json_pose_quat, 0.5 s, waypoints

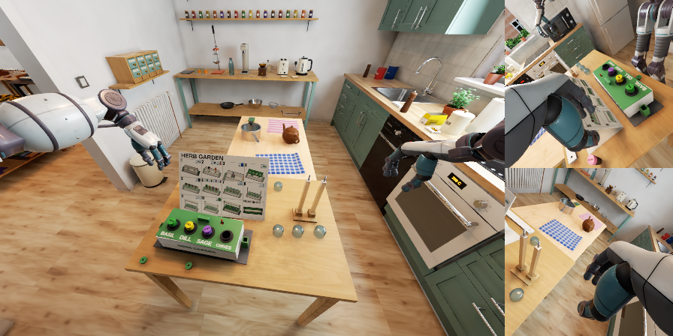R 596 -403 344, 0 0 -100, 98 18 0, 45, tips 21 25 153, 34 90 155, 9 91 155. L 654 475 273, 0 0 -100, 17 99 0, 38, tips 22 -29 153, 34 -87 155, 9 -87 155. Base. Camera 161 11 714, 75 9 -65, 12 -99 0
{"right": {"position": [0.596, -0.403, 0.344], "rotation": [0.001, -0.639, -0.770, 0.000], "gripper": 0.045, "thumb": [0.021, 0.025, 0.153], "index": [0.034, 0.090, 0.155], "middle": [0.009, 0.091, 0.155]}, "left": {"position": [0.654, 0.475, 0.273], "rotation": [0.002, -0.084, -0.996, 0.001], "gripper": 0.038, "thumb": [0.022, -0.029, 0.153], "index": [0.034, -0.087, 0.155], "middle": [0.009, -0.087, 0.155]}, "base": [0.000, 0.000, 0.000]}

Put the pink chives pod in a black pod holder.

{"right": {"position": [0.596, -0.404, 0.343], "rotation": [0.000, -0.638, -0.770, 0.000], "index": [0.034, 0.091, 0.155]}, "left": {"position": [0.763, 0.560, 0.256], "rotation": [-0.002, 0.223, -0.975, 0.000]}}
